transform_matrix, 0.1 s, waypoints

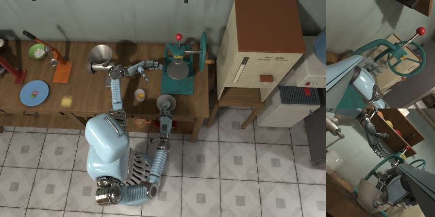R 282 374 51, 6 74 -67, -1 67 74, 27, tips 16 69 128, 25 112 128, 6 114 128, -9 64 62, -22 61 54. L 214 537 299, 80 -59 -11, -58 -81 9, 108, tips 16 -23 126, 25 -155 127, 6 -155 128, -11 -156 122, -28 -156 103. Camera 366 -231 1571, -6 38 -92, 100 6 -4
right matrix: -0.998 -0.011 0.058 0.282 0.036 0.674 0.738 0.374 -0.047 0.739 -0.672 0.051; gripper: 0.027; thumb: 0.016 0.069 0.128; index: 0.025 0.112 0.128; middle: 0.006 0.114 0.128; ring: -0.009 0.064 0.062; little: -0.022 0.061 0.054
left matrix: 0.141 -0.583 0.800 0.214 0.011 -0.807 -0.590 0.537 0.990 0.092 -0.108 0.299; gripper: 0.108; thumb: 0.016 -0.023 0.126; index: 0.025 -0.155 0.127; middle: 0.006 -0.155 0.128; ring: -0.011 -0.156 0.122; little: -0.028 -0.156 0.103

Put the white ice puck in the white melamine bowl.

right matrix: -0.998 -0.015 0.058 0.280 0.032 0.678 0.734 0.354 -0.050 0.735 -0.676 0.078; gripper: 0.040; thumb: 0.017 0.063 0.127; index: 0.026 0.118 0.128; middle: 0.007 0.118 0.128; ring: -0.010 0.065 0.068; little: -0.021 0.061 0.058
left matrix: 0.134 -0.583 0.801 0.213 0.010 -0.808 -0.589 0.536 0.991 0.087 -0.103 0.300; thumb: 0.016 -0.022 0.126; index: 0.025 -0.155 0.128; middle: 0.006 -0.155 0.127
